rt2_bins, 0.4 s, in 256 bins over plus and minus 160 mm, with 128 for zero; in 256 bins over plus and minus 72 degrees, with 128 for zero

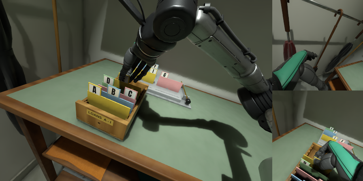R 550 -194 124, 29 21 -93, 73 -68 8, 0, tips 15 39 125, 21 53 126, 4 52 125, -13 49 122, -27 49 109. L 365 320 294, 51 -58 -63, -75 -67 1, 96, tips 15 12 123, 21 -106 124, 4 -106 125, -13 -107 122, -28 -104 102. Base. Head -33 9. Camera 283 -51 259, 68 -54 -50, -49 -84 24

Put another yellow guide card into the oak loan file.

0 127 127 119 130 126 128 255 128 120 130 128 133 129 128 129 128 128 130 128 128 129 128 128 128 128 128 128 128 0 128 128 128 128 128 128 128 128 128 128 128 128 128 128 128 128 128 128 128 128
